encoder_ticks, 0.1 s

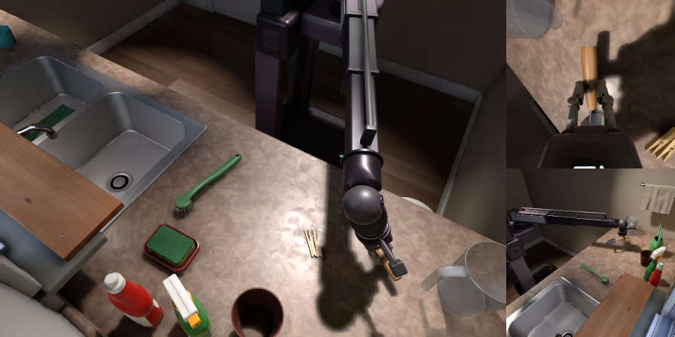R joints 67 233 236 27 -86 150, 508 -853 39, 45 11 -89, -53 -77 -36, 18. Torso joints 622. Camera 423 -1250 748, -33 50 -80, 84 55 0
2810,233,236,2355,1074,3750,18,622

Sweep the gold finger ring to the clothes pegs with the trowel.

2823,239,242,2362,1044,3681,1,623
